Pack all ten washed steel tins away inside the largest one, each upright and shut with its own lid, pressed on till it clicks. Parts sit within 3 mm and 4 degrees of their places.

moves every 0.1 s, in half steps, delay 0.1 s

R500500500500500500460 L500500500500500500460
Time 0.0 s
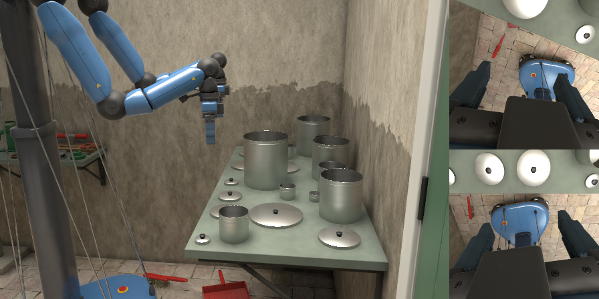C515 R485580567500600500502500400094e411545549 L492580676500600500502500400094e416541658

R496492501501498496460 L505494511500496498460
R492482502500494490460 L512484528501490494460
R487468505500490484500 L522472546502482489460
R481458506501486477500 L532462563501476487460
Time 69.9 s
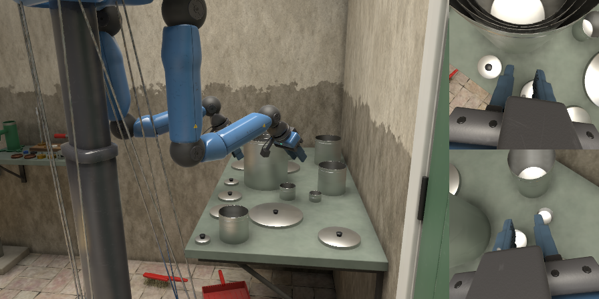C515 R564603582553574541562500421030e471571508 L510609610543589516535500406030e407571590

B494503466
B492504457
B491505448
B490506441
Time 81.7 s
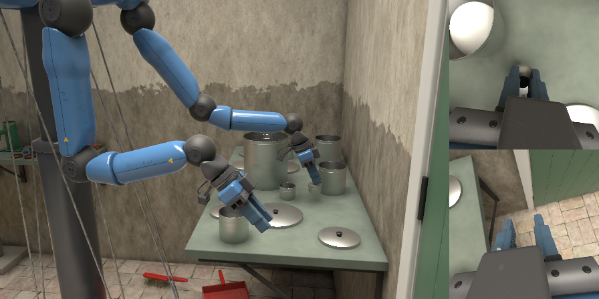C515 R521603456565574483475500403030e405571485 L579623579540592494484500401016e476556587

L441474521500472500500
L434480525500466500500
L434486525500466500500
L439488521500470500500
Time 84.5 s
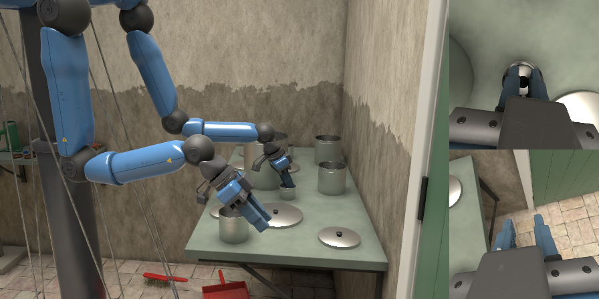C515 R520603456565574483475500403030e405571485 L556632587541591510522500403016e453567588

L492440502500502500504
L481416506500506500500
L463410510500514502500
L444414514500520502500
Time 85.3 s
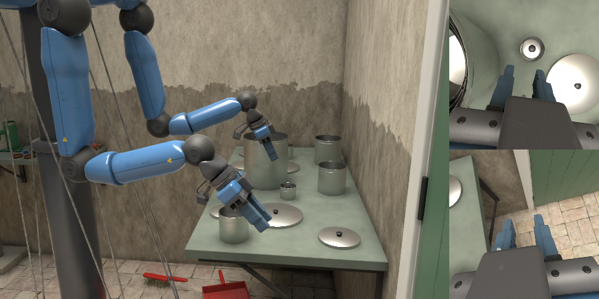C515 R520603456565574483475500403030e405571485 L539604591542591501503500400030e437571590

L405458525500534502500
L405466533500534502500
L412480546498536500500
L421498560498538500500
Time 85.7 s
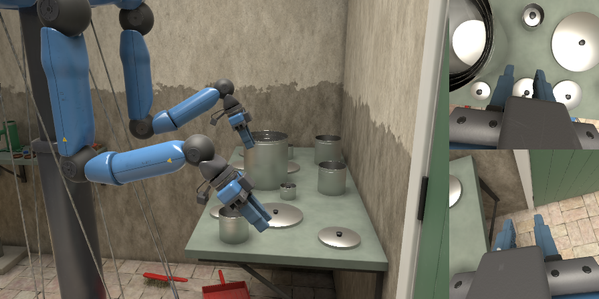C515 R520603456565574483475500403030e405571485 L518594597540591491478501402030e422571589

L440520572500534502500
L460544578502530502500
L476566577500524502500
L488580568500518502500
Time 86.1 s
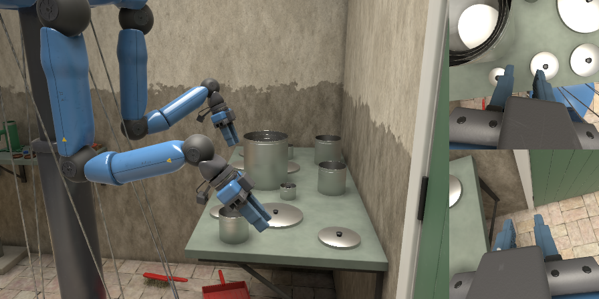C515 R520603456565574483475500403030e405571485 L505598612537591481454500411030e418571585

L496588558502514500500
L498594546502510500500
L499584531500506500500
L500564516502504502500
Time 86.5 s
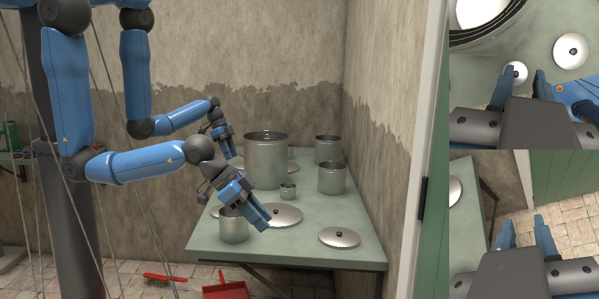C515 R520603456565574483475500403030e405571485 L503617624534591477444500417030e423571587

L500540508
L500518502
hold
hold
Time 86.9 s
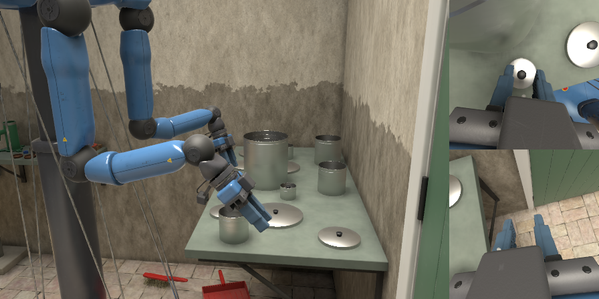C515 R520603456565574483475500403030e405571485 L503626627533591477442500418030e424571588

hold
L500514500
L500532500
L502542500
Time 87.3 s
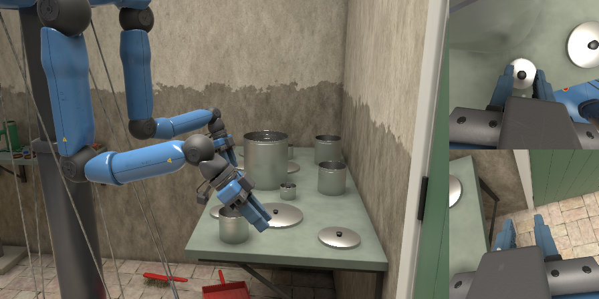C515 R520603456565574483475500403030e405571485 L504627627533592477443500418030e424571588

L502546500
L500540500
L500528500
L500512500
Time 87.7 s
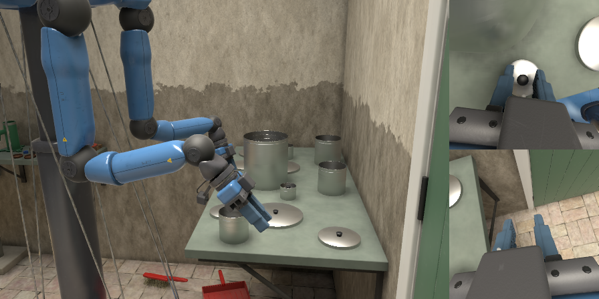C515 R520603456565574483475500403030e405571485 L504637626533592477442500418030e425571588

hold
hold
L498500500500500500470
hold
hold
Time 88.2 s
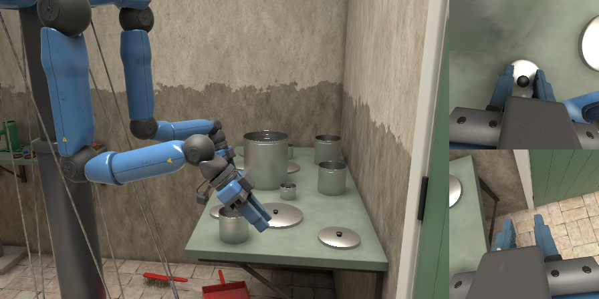C515 R520603456565574483475500403030e405571485 L504639626533592477442500418030e425571589

hold
hold
hold
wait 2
L500476500
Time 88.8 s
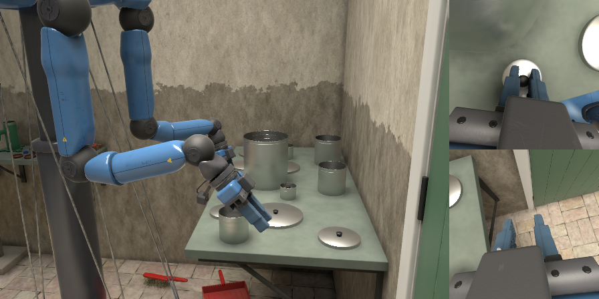C515 R520603456565574483475500403030e405571485 L504639626533592477442500418016e425571589

L500448498
L501422494498498500500
L500404490
L500396482500496500500
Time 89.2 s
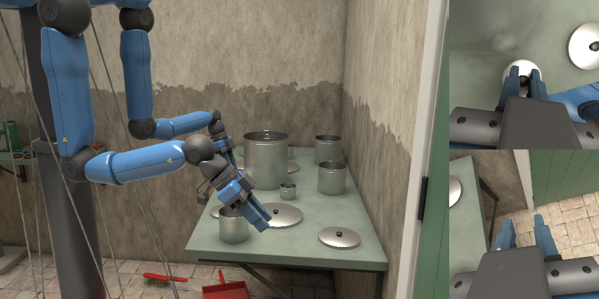C515 R520603456565574483475500403030e405571485 L504629626533591477443500418016e423571588

L500396471500492500500
L503402458498488500500
L506410445498484500500
L516424431498476500500
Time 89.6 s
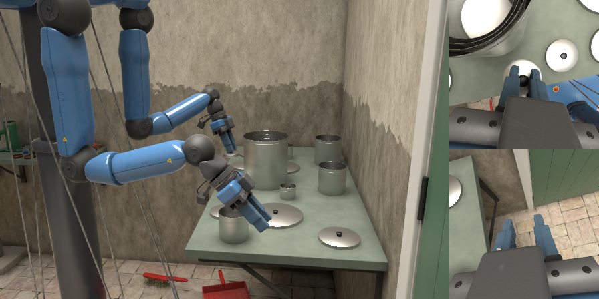C515 R520603456565574483475500403030e405571485 L504604619535592480450500414016e421571586

L524440421498470498500
L536464421500466498500
L548486428500464500500
L561504440498464500500
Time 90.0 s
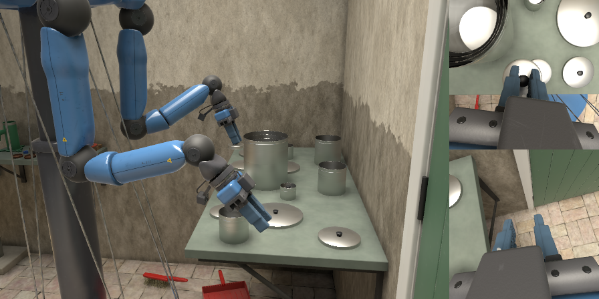C515 R520603456565574483475500403030e405571485 L510593602539592489472501404016e417571587

L569518448498462498500
L577530457500462498500
L581538466500462498500
L584544471498462500500
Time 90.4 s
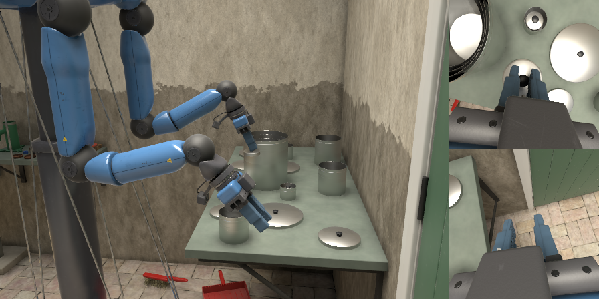C515 R520603456565574483475500403030e405571485 L523596592540591499496501400016e425571590

L587548475500464500500
L591552476500464498500
L589554478500462498500
L587554477500462500500
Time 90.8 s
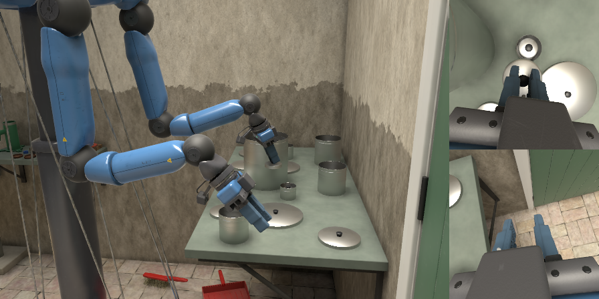C515 R520603456565574483475500403030e405571485 L545608586539591511528500404016e441570589

L581552476500466500500
L563540480500474498500
L542526485500482498500
L521514493500490500500
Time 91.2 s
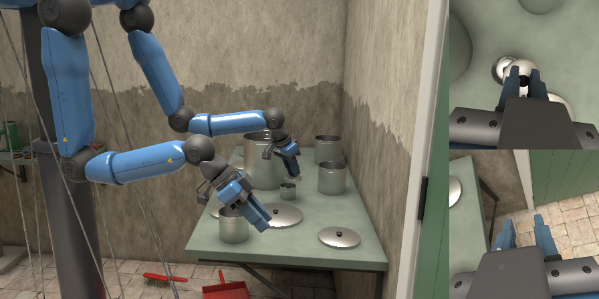C515 R520603456565574483475500403030e405571485 L560618581535591520549500413016e459565584

hold
hold
hold
hold
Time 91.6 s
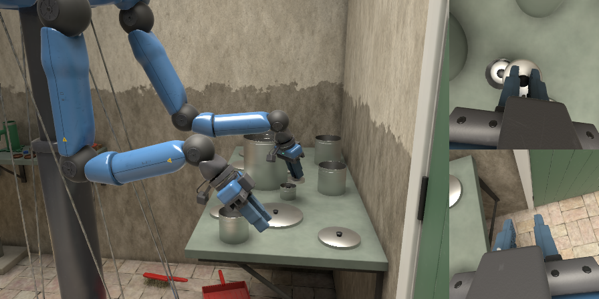C515 R520603456565574483475500403030e405571485 L562619581535591521552500414016e463563583

B498504496
B494511491
B490518485
B487525479
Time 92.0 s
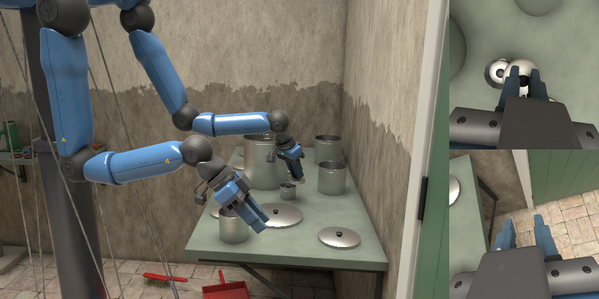C515 R518604456564574483474500404030e404571487 L562620580535591521550501413016e463563585

B484532474
B481537470
B479540466
B478542464
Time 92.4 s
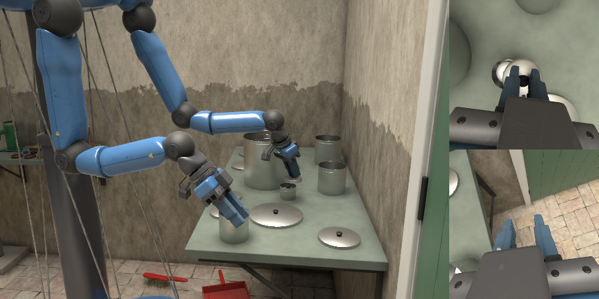C515 R505603463563574477466500406030e395571501 L559619583537591517543500410016e462563594

B478543464
B479543464
B479542465
B480539467
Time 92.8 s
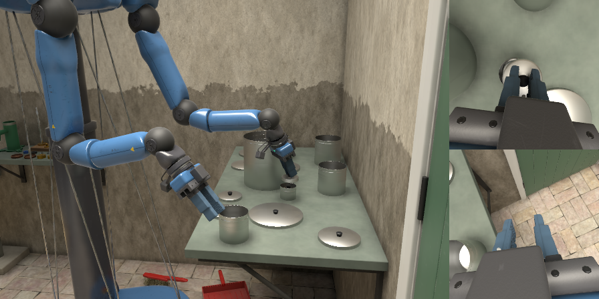C515 R490603472560574470455500411030e385571522 L557619585538591513532500405016e461563607

B482534471
B485529476
B488522481
B492515487
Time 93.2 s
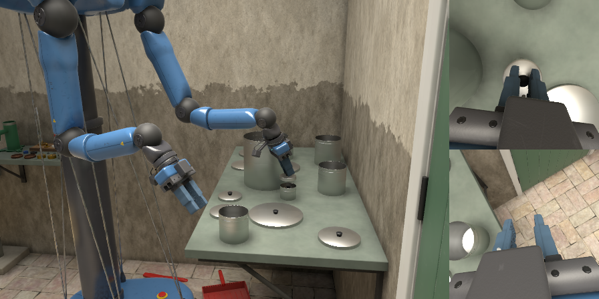C515 R480603480557574465449500414030e378571540 L556619587539591510525500403016e462563618

B496508494
hold
hold
hold
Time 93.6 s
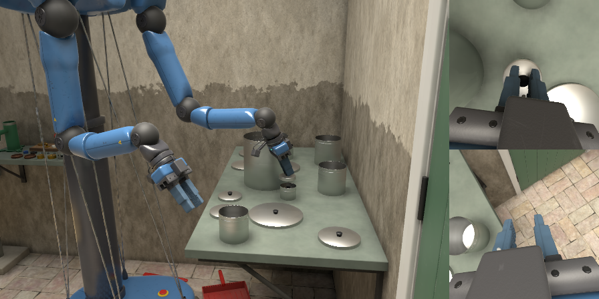C515 R477603482557574464447500416030e377571545 L555619588539591509523500403016e462563621

hold
hold
hold
hold
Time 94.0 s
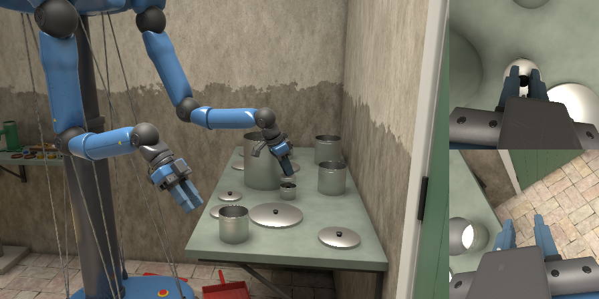C515 R477603482557574464447500415030e377571545 L555619587539591509523500403016e462563620

hold
L500502498
L502512500
L504524499
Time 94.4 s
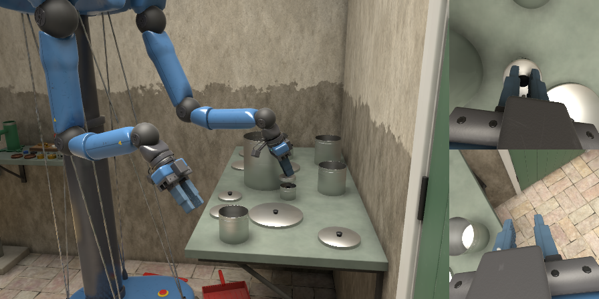C515 R477603481557574464447500415030e377571545 L555620587539591509523500403016e462563620

L504528501
L502528500
L502522500
L500516500
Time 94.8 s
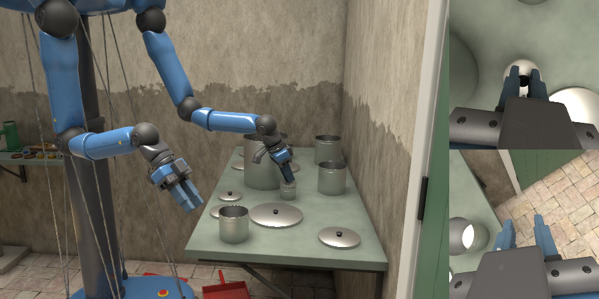C515 R477603482557574464447500415030e377571545 L556627587539591509523500403016e463563620

L500514500
L498516500
L500518500
L498526500
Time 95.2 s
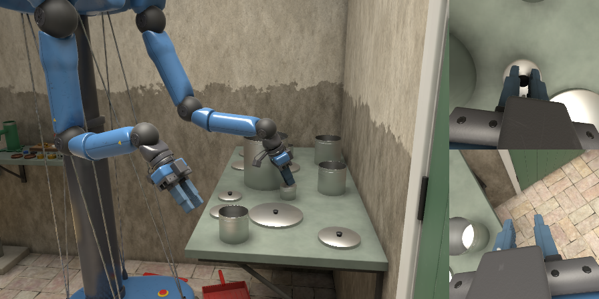C515 R477603482557574464447500415030e377571545 L556629587540591509523500403016e464562620

L498524500498500502500
hold
hold
L498500500
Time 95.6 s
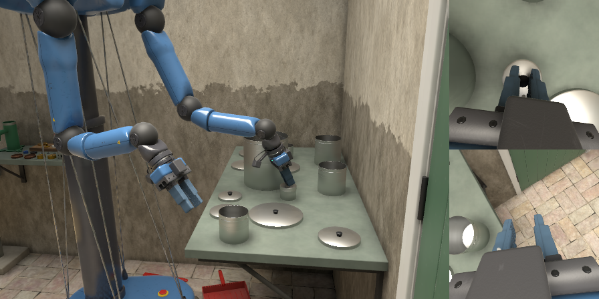C515 R476603482557574464447500415030e377571545 L556629587541591509523499403016e464562620

L498474502
L508434507
L513406512
L524402525500498500500
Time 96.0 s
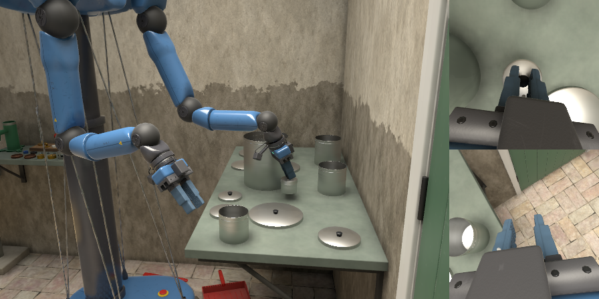C515 R477603481556574464447500415030e377571545 L557620588539592509522500403016e463563620

L538410543
L550432561500496500500
L555454576
L556472586502496500500
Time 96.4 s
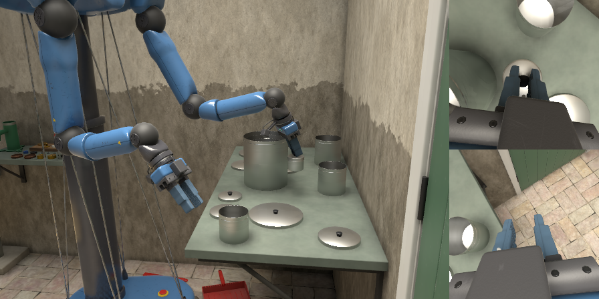C515 R477603482557574464447500415030e377571545 L566603599539592509525499403016e469561622

L549486594502494500500
L538494600500494500500
L530494602500494498500
L523496606
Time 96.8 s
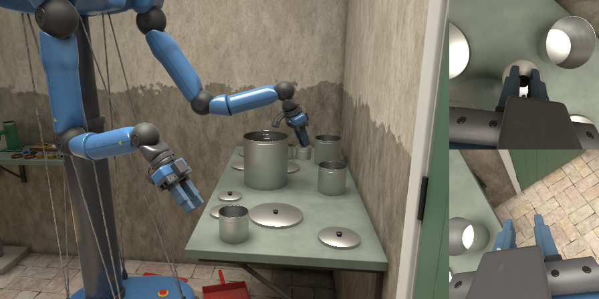C515 R477603482557574464447500415030e377571545 L577600620538592511528500404016e476558628

L515498607502496500500
L507498607502494500500
L503498606500494500500
L497498607500494500500
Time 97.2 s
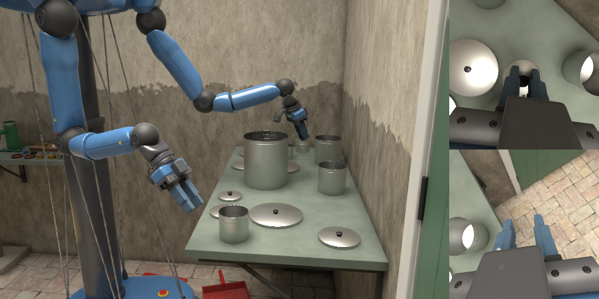C515 R477603482557574464447500415030e377571545 L579600640539591513531500405016e478558636

L491496608500494500500
L487496607500494500500
L486498605502494500500
L486498605502496500500
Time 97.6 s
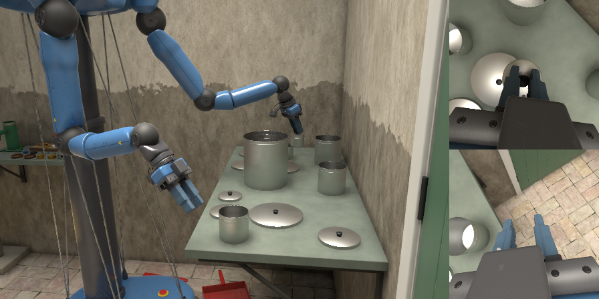C515 R477603482557574464447500415030e377571545 L578600667538591514536499407016e478557645

L485498608500496500500
L485498608500494500500
L486502605502494500500
L489512601502494500500
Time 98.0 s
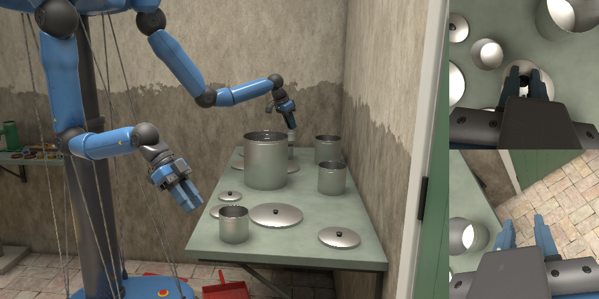C515 R477603482557574464447500415030e377571545 L575600691537591516539500408016e478556654

L491520592
L494528565500498500500
L496530536500498500500
L499518513
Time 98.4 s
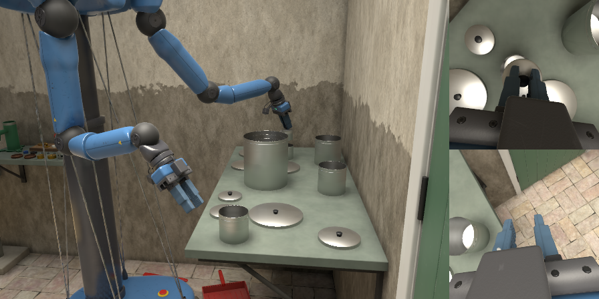C515 R477603482557574464447500415030e377571545 L573604707537591517541500409016e480552663

hold
L500498498
hold
hold
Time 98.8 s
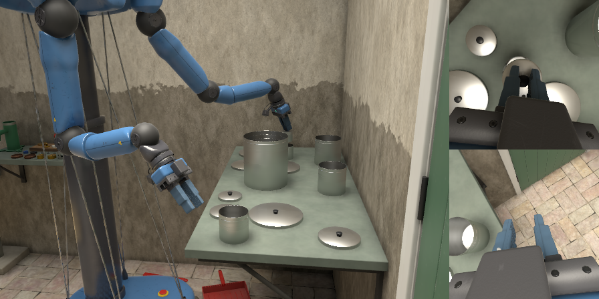C515 R477603482557574464447500415030e377571545 L573607709537591517542500409016e480552663

L498516500
L496532501500500498500
L496544501
L496550501
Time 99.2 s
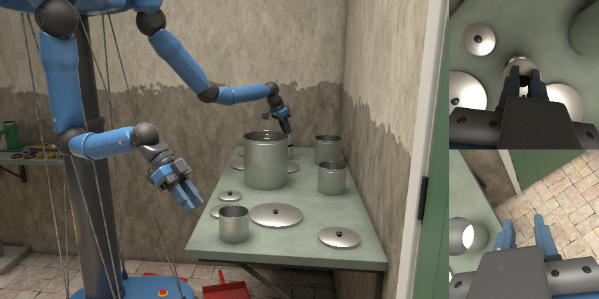C515 R477603482557574464447500415030e377571545 L573610709537591517542500409016e480552663

L498552500
L500548500
L500540500
L500532500
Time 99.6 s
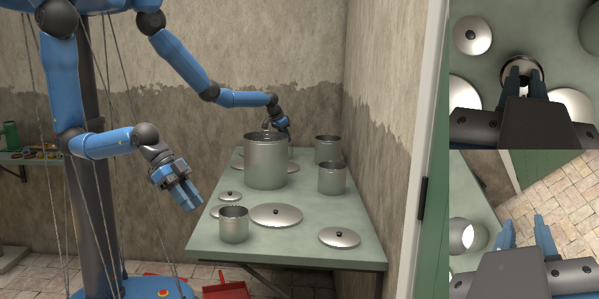C515 R477603482557574464447500415030e377571545 L573622709538591517542500409016e481551664

L500524500
L498518498
L498510498
hold
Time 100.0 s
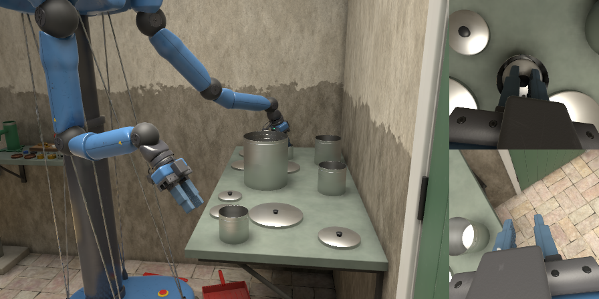C515 R477603482557574464447500415030e377571545 L573628709538591517542500409016e483549665

hold
L500500500
hold
L500500500498500500510
L500500500500500500509
hold
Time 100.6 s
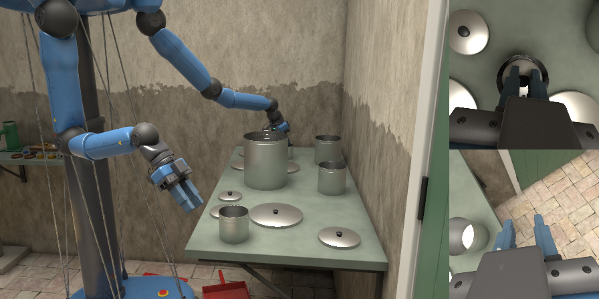C515 R477603482557574464447500415030e377571545 L573628709537591516542499409016e483549665

hold
hold
hold
L500490500
L500472500
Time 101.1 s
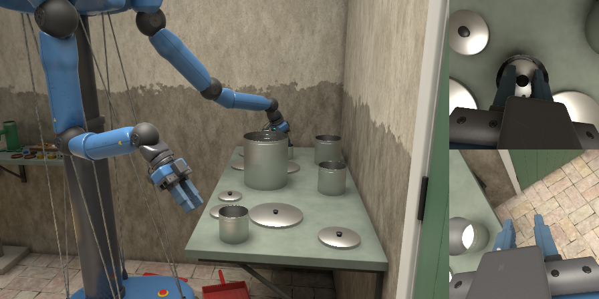C515 R477603482557574464447500415030e377571545 L573628709538591517542500409025e483549665

L499450506
L500430516500500498500
L503424534501500496505
L504430554503500493500
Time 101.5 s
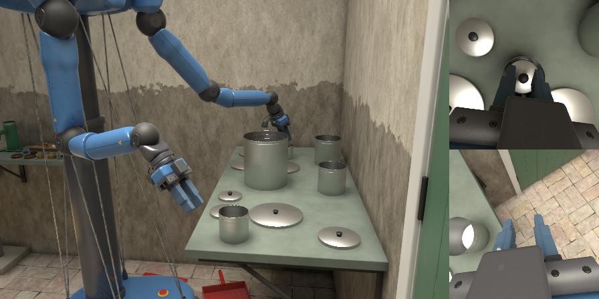C515 R477603482557574464447500415030e377571545 L573620710538591517542500409025e480551665

L505438571505500493500
L506440576505500493500
L506444574504500491500
L506444572504500491500
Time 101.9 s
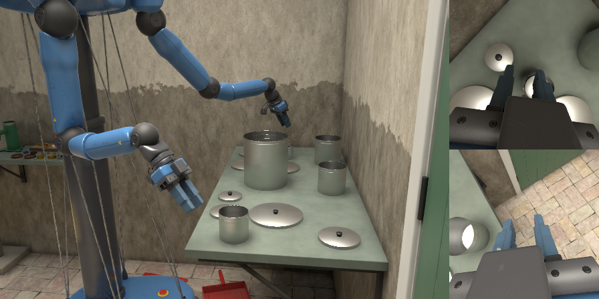C515 R477603482557574464447500415030e377571545 L574604725543588519542500409030e481548671

L503452561505500493500
L501466543503500495500
L502480526
hold
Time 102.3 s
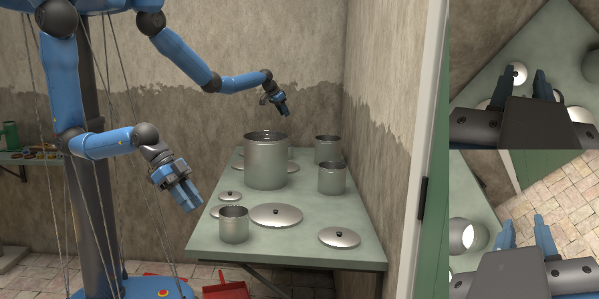C515 R477603482557574464447500415030e377571545 L575594738548585522542500409030e483543678

L500498502
hold
hold
R500502500 L498502500
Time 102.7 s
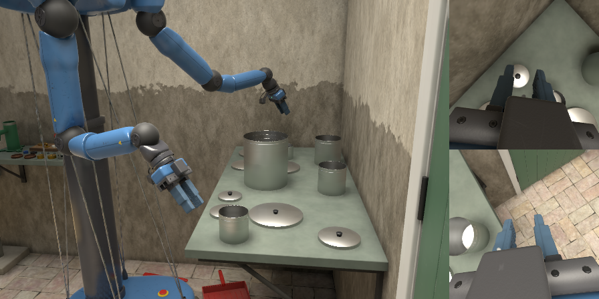C515 R477603482557574464447500415030e377571545 L575592740548585522542500409030e483542679

R500512500e500512500 L500512500e498516498
R500526500e500528500 L500526500e500532498
R500538500e500540500 L500540498e500542498
R500548500e498542500 L500548500e500544498
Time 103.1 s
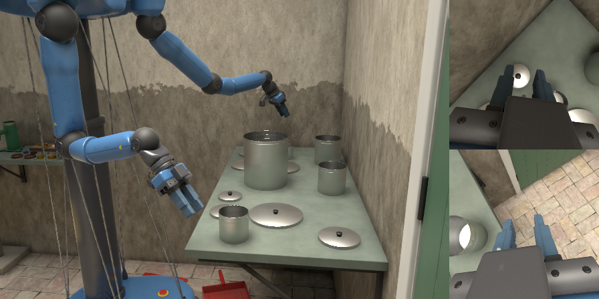C515 R477607482557574464447500415030e377574545 L575597740548585522542500409030e483545679

R500554500e498542500 L500554500e500544498
R498548500e498542500 L500546500e500542498
R498540500e500540500 L500538500e500542498
R500540500e500540500 L500540500e500542498
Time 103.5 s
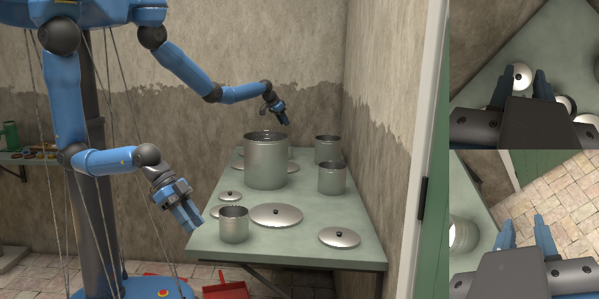C515 R477618482557574464447500415030e377584545 L575608739548585522542500409030e483555679

R500540500e500540500 L500540500e500542500
R500542500e500540500 L500540500e500542498
R500538500e500540500 L500538500e500542498
R500538500e500540500 L500538500e500542498
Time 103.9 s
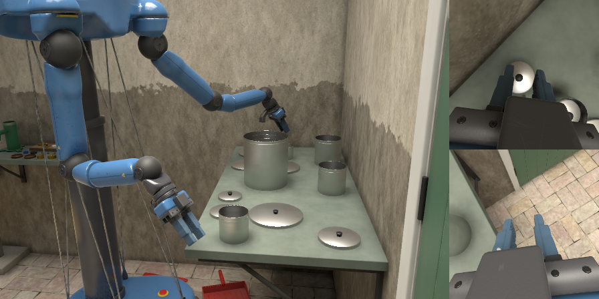C515 R477628482557574464447500415030e377593545 L575617739548585522542500409030e483564679

R500540500e500540500 L500540500e500542500
R500536500e500540500 L500536500e500542500
R500526500e502540500 L500526500e500540498
hold
